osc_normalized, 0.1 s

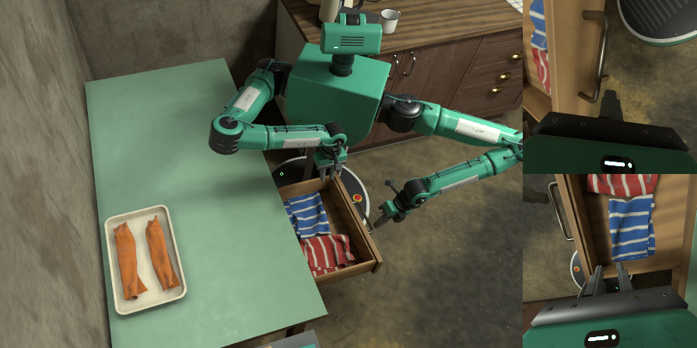R 284 63 851, 8 6 -99, 63 -78 1, 26. L 330 295 719, 31 -40 -86, -55 66 -50, 0. Base. Camera 1273 153 2139, -57 -20 -80, -36 93 2

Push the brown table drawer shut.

[0.000, 0.000, 0.000, 0.000, 0.000, 0.000, 0.53, 0.010, -0.014, 0.001, 0.000, 0.000, 0.000, 1.00, 0.000, 0.000, 0.000]
